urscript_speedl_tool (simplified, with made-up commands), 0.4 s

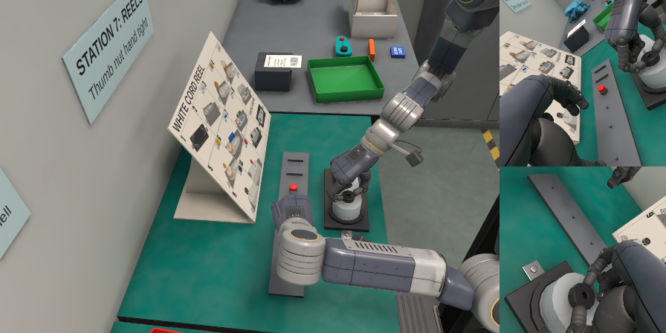R 192 733 650, 0 100 -1, -95 0 -33, 13, tips 17 27 106, 18 66 108, 7 44 63, -10 42 56, -22 41 51. L 63 672 522, 0 94 34, -1 34 -94, 65, tips 15 -7 125, 24 -87 126, 7 -86 125, -10 -40 66, -21 -39 60. Base. Camera 794, -4 69 73, 100 6 0

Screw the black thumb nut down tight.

right: speedl(in_tool([0.001, -0.004, -0.001, -0.01, 0.00, 1.89]), a=5)
right: rq_move(255)
right: set_thumb([0.000, 0.000, 0.000])
right: set_index([0.000, 0.000, 0.000])
right: set_middle([0.000, 0.000, 0.000])
right: set_ring([0.000, 0.000, 0.000])
right: set_little([0.000, 0.000, 0.000])
left: speedl(in_tool([0.000, 0.001, 0.000, 0.00, 0.00, 0.00]), a=5)
left: rq_move(83)
left: set_thumb([0.000, 0.000, 0.000])
left: set_index([0.000, 0.000, 0.000])
left: set_middle([0.000, 0.000, 0.000])
left: set_ring([0.000, 0.000, 0.000])
left: set_little([0.000, 0.000, 0.000])
set_base([0.000, 0.000, 0.000])
